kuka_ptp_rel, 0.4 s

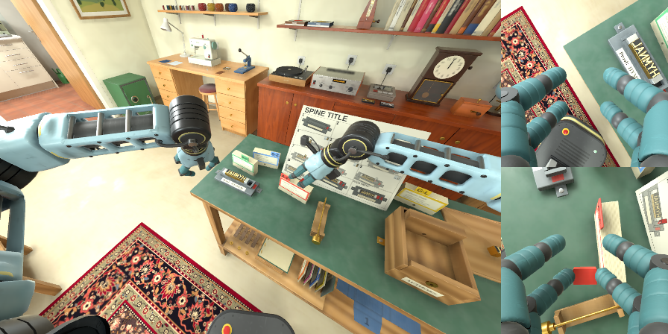R joints 96 53 -97 109 -90 59 -84, 517 -121 157, 29 36 -89, 77 -63 -1, 32, tips 19 -24 131, 19 24 131, -19 18 131, -19 -17 131. L joints 105 48 -94 120 -105 99 14, 477 195 221, 39 26 -88, 55 -84 0, 32, tips 19 24 131, 19 -24 131, -19 -24 131, -19 24 131. Torso joints 661. Base. Head 5 45. Camera 135 7 568, 70 7 -71, 9 -100 0

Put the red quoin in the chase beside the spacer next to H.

R: PTP_REL {A1 -5.18, A2 -22.79, A3 0.71, A4 -23.04, A5 2.76, A6 -2.49, A7 -9.64}
R: GRIP(32.5)
L: PTP_REL {A1 0.05, A2 0.03, A3 0.04, A4 0.08, A5 0.05, A6 0.06, A7 0.04}
L: GRIP(31.6)
